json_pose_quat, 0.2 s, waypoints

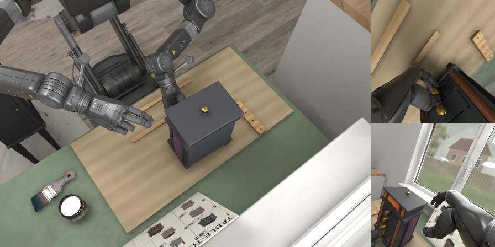R 619 -190 1088, 35 50 -79, 79 29 53, 60, tips 15 9 125, 24 84 125, 7 84 126, -10 40 66, -22 39 59. L 608 -11 849, 97 -18 -18, 15 -14 98, 18, tips 15 -29 124, 24 -62 125, 6 -63 125, -10 -42 56, -22 -42 51. Base. Camera 1002 -327 1887, -34 26 -90, 59 80 1
{"right": {"position": [0.619, -0.190, 1.088], "rotation": [0.017, 0.501, 0.804, 0.321], "gripper": 0.060, "thumb": [0.015, 0.009, 0.125], "index": [0.024, 0.084, 0.125], "middle": [0.007, 0.084, 0.126], "ring": [-0.010, 0.040, 0.066], "little": [-0.022, 0.039, 0.059]}, "left": {"position": [0.608, -0.011, 0.849], "rotation": [0.468, 0.617, 0.457, 0.438], "gripper": 0.018, "thumb": [0.015, -0.029, 0.124], "index": [0.024, -0.062, 0.125], "middle": [0.006, -0.063, 0.125], "ring": [-0.010, -0.042, 0.056], "little": [-0.022, -0.042, 0.051]}, "base": [0.000, 0.000, 0.000]}

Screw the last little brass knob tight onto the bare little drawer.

{"right": {"rotation": [0.018, 0.501, 0.803, 0.322], "thumb": [0.014, 0.009, 0.125], "index": [0.024, 0.085, 0.125], "little": [-0.021, 0.039, 0.059]}, "left": {"position": [0.607, -0.011, 0.848], "rotation": [0.597, 0.496, 0.551, 0.307], "thumb": [0.015, -0.030, 0.124], "index": [0.024, -0.064, 0.125], "middle": [0.006, -0.064, 0.125], "ring": [-0.010, -0.040, 0.062], "little": [-0.021, -0.040, 0.057]}, "base": [0.000, 0.000, 0.001]}
